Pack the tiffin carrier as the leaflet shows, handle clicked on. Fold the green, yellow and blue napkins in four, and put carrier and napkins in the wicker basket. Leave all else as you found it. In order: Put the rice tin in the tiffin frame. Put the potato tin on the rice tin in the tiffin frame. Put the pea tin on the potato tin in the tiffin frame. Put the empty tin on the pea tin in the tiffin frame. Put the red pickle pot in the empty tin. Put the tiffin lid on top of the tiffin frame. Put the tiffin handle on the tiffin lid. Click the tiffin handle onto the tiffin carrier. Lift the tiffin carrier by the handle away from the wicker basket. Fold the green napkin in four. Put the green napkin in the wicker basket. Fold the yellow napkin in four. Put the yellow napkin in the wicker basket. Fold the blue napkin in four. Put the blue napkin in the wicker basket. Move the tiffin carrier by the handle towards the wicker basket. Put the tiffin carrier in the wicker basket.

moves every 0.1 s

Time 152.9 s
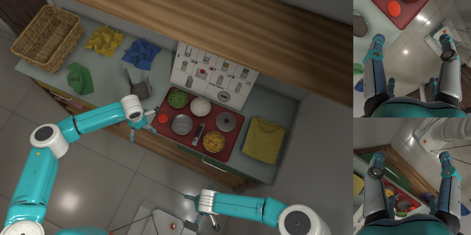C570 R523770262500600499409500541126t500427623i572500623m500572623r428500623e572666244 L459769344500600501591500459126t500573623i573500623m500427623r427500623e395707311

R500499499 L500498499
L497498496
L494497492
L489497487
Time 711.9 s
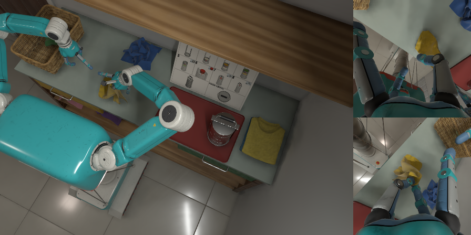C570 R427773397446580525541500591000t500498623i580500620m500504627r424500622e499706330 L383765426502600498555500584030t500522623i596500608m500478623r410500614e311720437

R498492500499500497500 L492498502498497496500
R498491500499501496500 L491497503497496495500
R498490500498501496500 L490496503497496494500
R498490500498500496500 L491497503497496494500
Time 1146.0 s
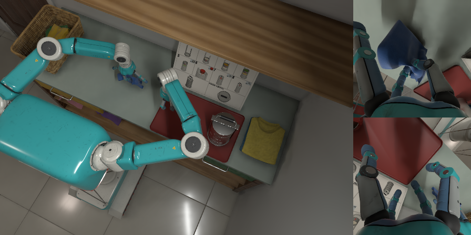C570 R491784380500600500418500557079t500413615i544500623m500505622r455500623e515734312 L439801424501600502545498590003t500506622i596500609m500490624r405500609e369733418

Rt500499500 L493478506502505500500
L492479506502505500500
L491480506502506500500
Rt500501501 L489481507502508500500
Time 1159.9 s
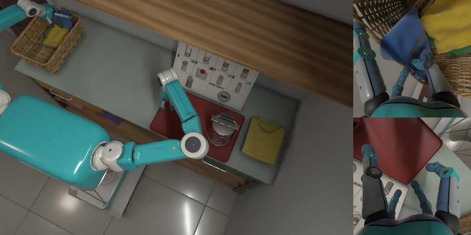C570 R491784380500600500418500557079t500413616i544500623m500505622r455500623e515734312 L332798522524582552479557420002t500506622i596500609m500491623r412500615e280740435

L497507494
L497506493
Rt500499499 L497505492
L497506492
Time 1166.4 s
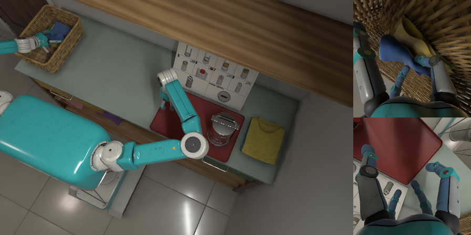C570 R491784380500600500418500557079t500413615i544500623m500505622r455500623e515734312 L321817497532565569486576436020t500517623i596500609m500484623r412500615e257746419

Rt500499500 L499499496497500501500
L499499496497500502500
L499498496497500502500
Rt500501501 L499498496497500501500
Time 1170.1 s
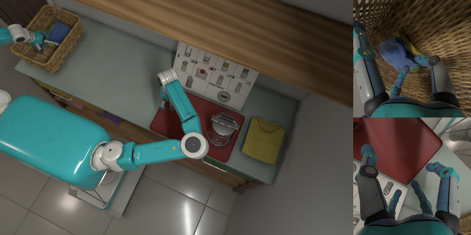C570 R491784380500600500418500557079t500413615i544500623m500505622r455500623e515734312 L317810486519589542476546415020t500517623i596500609m500484623r412500615e258736417

L500484499496500502500
L501484500496499502500
Rt500501501 L502483500496499501500
L502483500495499501500
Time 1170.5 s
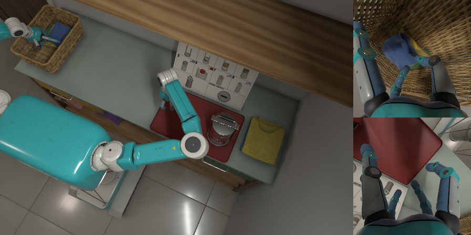C570 R491784380500600500418500557080t500412615i544500623m500505622r455500623e515734312 L318803486517591537475540412020t500517623i596500609m500484623r412500615e258734418

L501483501495498502500
Rt500501500 L502484501495498502500
L502484501496499501500
L502484500496499501500e506492503
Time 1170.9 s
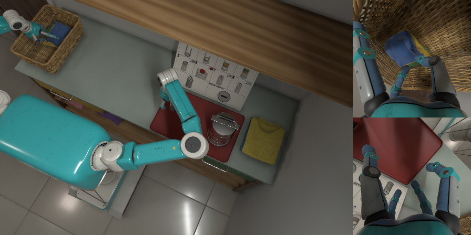C570 R491784380500600500418500557078t500414616i544500623m500505622r455500623e515734312 L318797486514594530477533409020t500517623i596500609m500484623r412500615e261733419

Rt500499499 L501483500495498502500e508493505
L502483501495498502500
L502486501496499501500
Rt500499500 L501488500497499501500
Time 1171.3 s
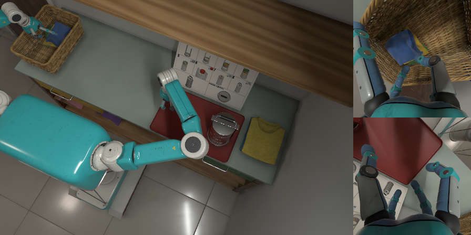C570 R491784380500600500418500557079t500413615i544500623m500505622r455500623e515734312 L319790486511596524478526406020t500517623i596500609m500484623r412500615e264730421

L501490500498499501500
L501493500
Rt500501501 L500496500499500500500
hold
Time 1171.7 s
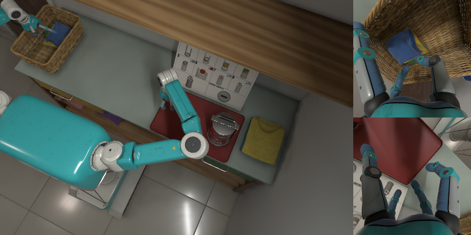C570 R491784380500600500418500557080t500412615i544500623m500505622r455500623e515734312 L319788486510597522479524405020t500517623i596500609m500484623r412500615e265730422

hold
Rt500501500
Rt500501500
Rt500503501i504500501m500509504r496500501
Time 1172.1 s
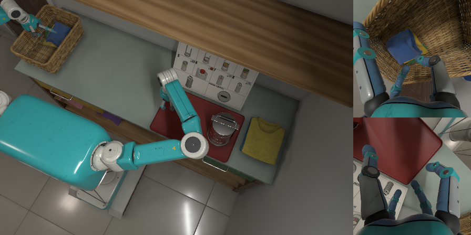C570 R491784380500600500418500557078t500414616i545500623m500505622r455500623e515734312 L319788486510597522479523405020t500517623i596500609m500484623r412500615e265730422

Rt500506504i513500502m500531508r487500502
Rt500510506i522500501m500554505r478500501
Rt500511506i524500499m500558498r477500499
Rm500543494r483500498
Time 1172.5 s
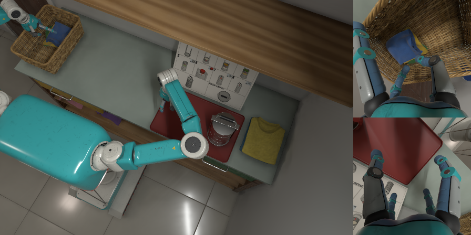C570 R491784380500600500418500557119t500424622i567500624m500557629r433500625e515734312 L319788486510597522479523405020t500517623i596500609m500484623r412500615e265730422

Rm500524493
hold
Rt500501500
Ri501500500 Lm500499500r499500499
Lt500508503i497500503m500492503r501500501
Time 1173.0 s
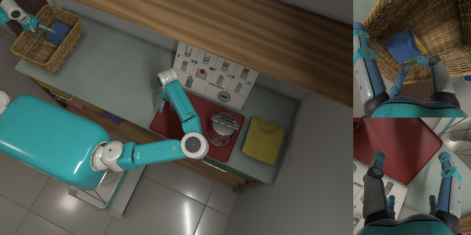C570 R491784380500600500418500557126t500427623i572500623m500572623r427500623e515734312 L319788486510597522479523405020t500517623i596500609m500484623r412500615e265730422

Lt500526506i490500508m500474505r506500504
Lt500544503i482500512m500455503r511500506
Lt500545497i479500512m500452497r513500506
Lt500533494m500464494
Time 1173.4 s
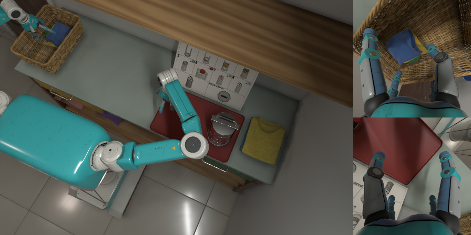C570 R491784380500600500418500557126t500428623i573500623m500573623r427500623e515734312 L319788486510597522479523405095t500556628i581500619m500447629r422500621e265730422

hold
Lm500492497r502500501
hold
hold
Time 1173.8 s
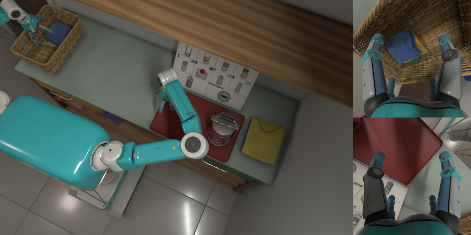C570 R491784380500600500418500557126t500428623i573500623m500573623r427500623e515734312 L319788486510597522479523405126t500572623i573500623m500428623r427500623e265730422

R502495498500501500500t500507500i492500500m500492500r508500500 L500497497500499500500t500491500i491500500m500508500r508500500
R504491497500502500500t500512500i488500500m500488500r512500500 L501494494499497500500t500487500i487500500m500512500r512500500
R506486496500504500500t500511500m500488500 L501491491499496500500i488500500m500512500r511500500
R508483495500505500500t500509499i490500499m500489499r510500499 L502489489498496500500t500492500i488500500m500511500r510500500
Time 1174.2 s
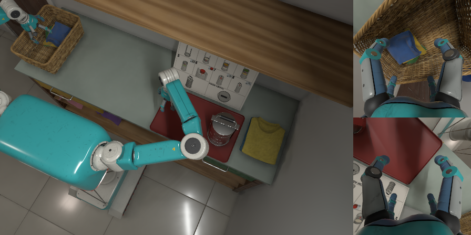C570 R492781379500600500420500560110t500438624i562500624m500562623r438500624e515733311 L320786484509597521482522404109t500561623i562500623m500439623r438500624e264729421

R510481494500506500500t500506500i490500500m500489500r510500500 L502487487498495500500t500494500i488500500m500511500r511500500
R511479493500507500500t500505500i489500500m500488500r511500500 L502486486498494500500t500495500i488500500m500511500r511500500
R511478492500507500500t500505500i488500500m500488500r511500500 L502486485497493500500t500495500i488500500m500511500r510500500
R511478493500507500500t500506500i489500500m500488500r511500500 L502485486497493500500t500494500i488500500m500511500r511500500
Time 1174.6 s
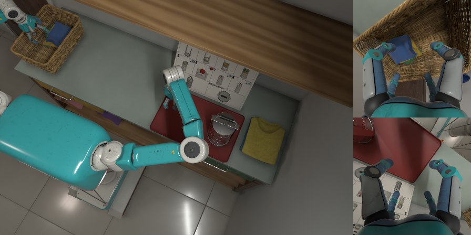C570 R497772377500600500426500568091t500445623i551500623m500549623r449500623e514731307 L321781479508598518491519402090t500554623i549500623m500451623r449500624e263727420

R511479493500507500500t500507500i489500500m500488500r511500500 L503485486497494500500t500493500i488500500m500511500r511500500
R511479493500507500500t500508500i488500500m500488500r512500500 L503486485497494500500t500492500i488500500m500512500r511500500
R511480493500507500500t500509500i488500500m500488500r512500500 L503487485498494500500t500491500i488500500m500512500r512500500
R513482492500506500500t500509500i489500500m500495500r512500500 L503487486498494500500t500491500i495500500m500505500r512500500
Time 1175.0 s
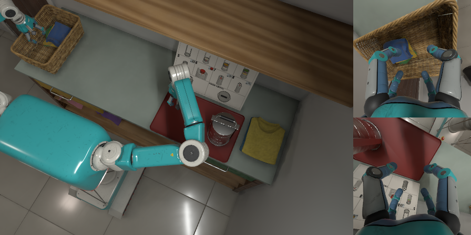C570 R502764374500600500434500575068t500454623i538500623m500536623r462500624e514729305 L322775472506599515500515401069t500546623i535500623m500463624r461500624e263726418

R514484491500506500500t500510500i494500500m500495500r506500500 L505488487498494500500t500489500i495500500m500506500r506500500
R515486491500506500500t500512500i495500500m500497500r505500500 L506489487498495500500t500488500m500504500r505500500
R517489490500505499500t500503500i495500499m500494499r506500499 L507491487498496500500t500497499i493500499m500508498r507500498
R518492489500505499500t500511497i481500494m500481494r519500494 L508491487498496500500t500488496i480500493m500521493r520500493
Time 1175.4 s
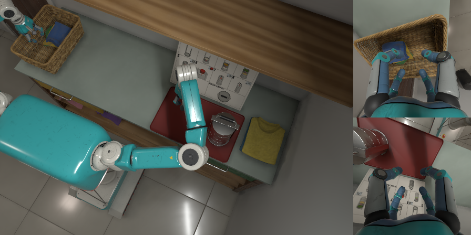C570 R509758370500600500440500580051t500466623i530500623m500531623r470500623e513728301 L324771467505599513508512401050t500534623i530500623m500469623r469500623e263724418

R519495488500505500500t500503499i498500499m500498499r502500499 L509492488498496500500t500496499i496500499m500505499r505500499
R520497487500504500500t500512497i488500496m500488496r512500496 L510493488498496500500t500487497i488500495m500513495r513500495
R520498487500504500500t500500502i509500503m500509503r491500503 L511494488498496501500t500502502i510500503m500490503r490500503
R521497487500505500500t500499501r492500502 L511494488498496501500i509500503
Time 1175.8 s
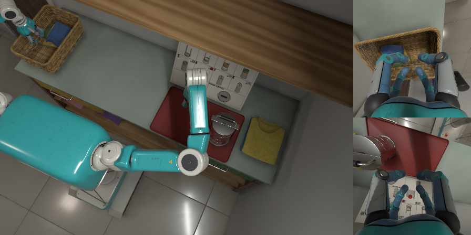C570 R517757365500600500446500584033t500474622i521500621m500521620r480500621e513728296 L329769462504599510514510401030t500525621i519500620m500481620r481500620e265723419

R521498487500504500500 L510494488498496500500e506493502
R521498487500504500500i505500501 L510494488498496500500t500502501
R520498487500504499500 L511494488498496501500
R521498488500504499500 L511494489498496501500
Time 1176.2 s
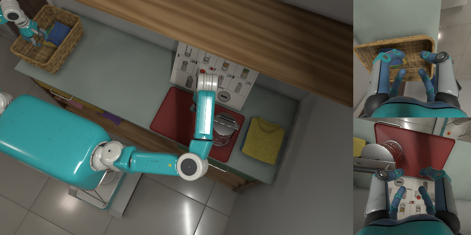C570 R526757359500600500451500587046t500470623i530500623m500530623r470500623e512728293 L333766457502600507520507402045t500530623i529500623m500471623r471500623e268720420

R521497488500504500500 L510493489498497500500
R520497487500504500500 L510494488498497500500
R520498487500505500500 L510494488499496500500
R521498487500505500500 L510494488499496501500
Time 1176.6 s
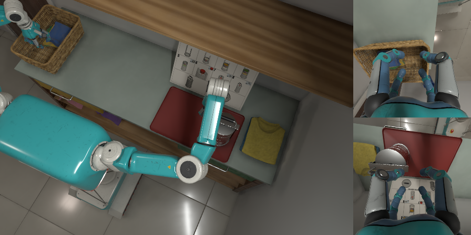C570 R535756354500600500457499591046t500470623i530500623m500530623r470500623e512728290 L338764452502600505525504403046t500530623i529500623m500471623r470500623e270719422

R521497487500504499500 L511494488498496501500
R520497487500504499500 L511494488498496500500
R520498487500504500500 L510493488498496500500
R520498487499504500500 L510493489498497501500
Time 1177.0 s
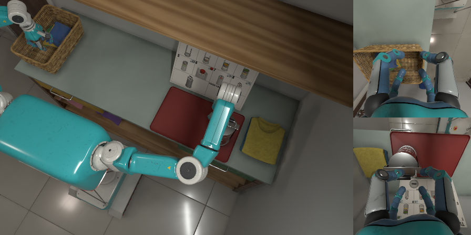C570 R545756349500600501463499593046t500470623i530500623m500530623r470500623e511728289 L342762447500600502531502405046t500530623i529500623m500471623r470500623e274717423

R518498489499504500500 L509494490499497501500
R515498492500503500500 L507496492499497500500
R510498494 L505497494
R507498495500501499500 L504497495499499500500
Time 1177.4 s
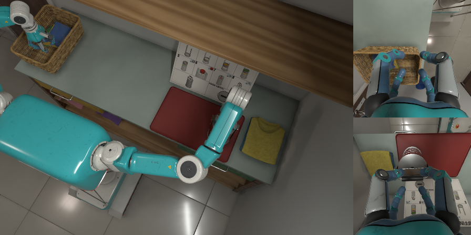C570 R551755345499600500467500594046t500470623i530500623m500530623r470500623e512728290 L346761443500600501534501406046t500530623i529500623m500471623r470500623e276716424

R504498497500501499500
hold
hold
R500499500
R501501502
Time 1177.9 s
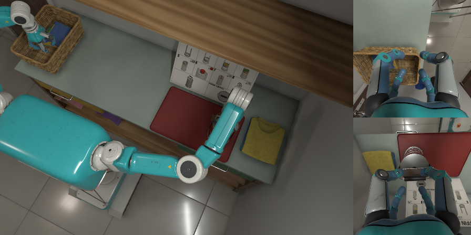C570 R552755344500600500468500595046t500470623i530500623m500530623r470500623e512728290 L346760442499600500535500406046t500530623i529500623m500471623r470500623e277716424

R501502504
R502502506500499500500
R502503507e500499505
R502504507500499500500e500498505
